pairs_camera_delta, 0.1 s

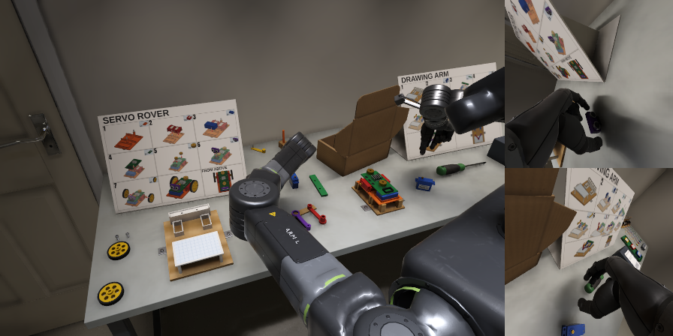R 559 -66 1025, 4 82 57, 72 -42 55, 36, tips 15 22 124, 24 72 125, 6 72 125, -10 40 66, -22 39 60. L 16 108 964, -11 95 29, 90 22 -37, 39, tips 15 -9 124, 15 -84 125, 6 -44 74, -10 -40 66, -22 -39 59. Base. Camera 667, -4 -82 -57

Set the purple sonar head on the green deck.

R: position x=+0 y=+0 z=+0 grip=-1 thumb thumb_x=+0 thumb_y=+0 thumb_z=+0 index index_x=+0 index_y=+0 index_z=+0 middle middle_x=+0 middle_y=+0 middle_z=+0 ring ring_x=+0 ring_y=+0 ring_z=+0 little little_x=+0 little_y=+0 little_z=+0 | L: position x=+0 y=+0 z=+0 rotation rx=+0.0 ry=+0.0 rz=-0.1 grip=-6 thumb thumb_x=+0 thumb_y=-5 thumb_z=+0 index index_x=+0 index_y=+5 index_z=+0 middle middle_x=+0 middle_y=+0 middle_z=+0 ring ring_x=+0 ring_y=+0 ring_z=+0 little little_x=+0 little_y=+0 little_z=+0 | base forward=+0 left=+0 turn_left=+0.0
